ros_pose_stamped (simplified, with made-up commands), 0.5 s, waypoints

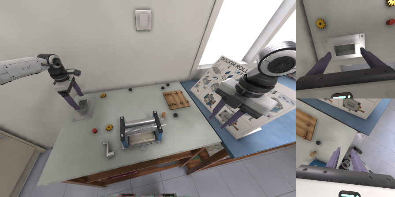R 366 -287 177, 1 0 -100, -87 -49 -1, 40. L 573 435 73, 0 0 -100, -96 -27 0, 112. Base. Head 0 46. Camera 151 0 531, 70 0 -72, 0 -100 0
right_pose: {position: {x: 0.3665, y: -0.2871, z: 0.1767}, orientation: {x: -0.865, y: 0.503, z: -0.004, w: 0.001}}
right_gripper: {position: 0.0403}
left_pose: {position: {x: 0.5733, y: 0.4346, z: 0.0733}, orientation: {x: 0.798, y: -0.602, z: -0.001, w: 0.001}}
left_gripper: {position: 0.1120}
base: {forward: 0.0000, left: 0.0000, turn_left: 0.000}
head: {pan: -0.001, tilt: 0.800}

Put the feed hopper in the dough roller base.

right_pose: {position: {x: 0.3666, y: -0.2871, z: 0.1767}, orientation: {x: -0.865, y: 0.503, z: -0.004, w: 0.001}}
left_pose: {position: {x: 0.5757, y: 0.4329, z: 0.0197}, orientation: {x: 0.795, y: -0.607, z: 0.002, w: -0.002}}
head: {pan: -0.003, tilt: 0.800}
